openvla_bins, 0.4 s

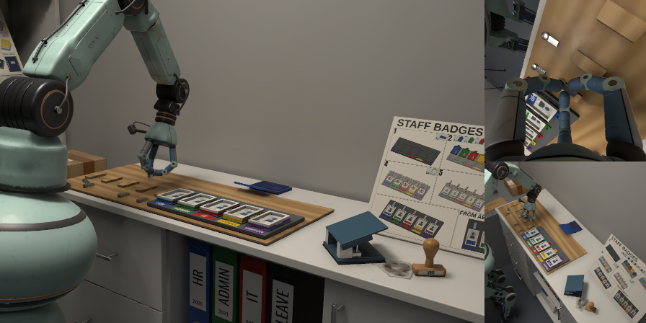R -255 37 1626, -22 97 -10, 56 21 80, 11, tips 0 -13 131, 13 6 132, -13 6 132. Base. Camera 477, 2 -97 -23

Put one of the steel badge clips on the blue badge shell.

192 135 106 131 128 132 0 128 128 128 128 128 128 128 128 128 128 128 128
